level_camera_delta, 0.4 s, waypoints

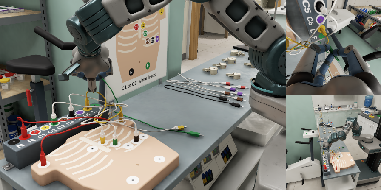R -152 308 874, -10 73 68, -8 -68 72, 103, tips 0 -28 162, 10 0 153, 0 94 157, -10 0 153. Base. Camera 459, 0 39 92, 100 0 0

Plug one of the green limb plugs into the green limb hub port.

R499532502499497500498t500502500i490500495m500500500r510500495 B500500501
